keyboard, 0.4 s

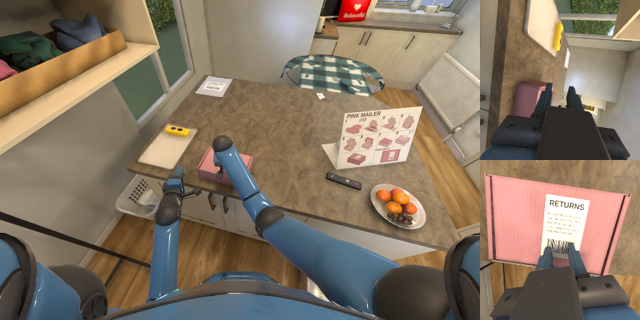R -65 683 496, 0 97 24, 100 0 1, 32. L -256 613 423, -9 26 96, 8 -96 26, 30. Base. Head 0 52. Camera 1686, 0 78 62, 100 0 0

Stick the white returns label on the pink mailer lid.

R> d26 r57 s16 i2
